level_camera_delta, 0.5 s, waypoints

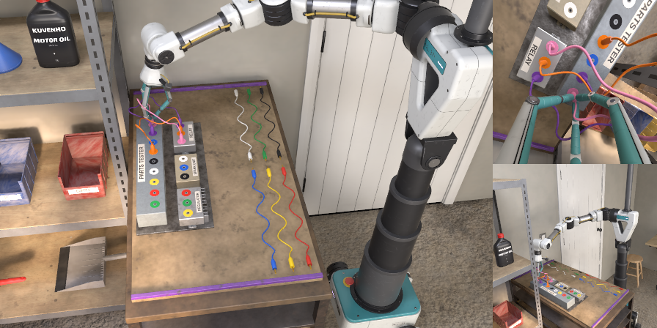R -297 1118 1370, -15 99 -3, -98 -15 -14, 5, tips 0 -8 199, 6 4 199, -8 7 200. Base. Camera 1229, 1 70 72, 100 -2 0

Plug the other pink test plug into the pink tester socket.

R504521500500500499495t500509497i488492495m515490494 B500500500
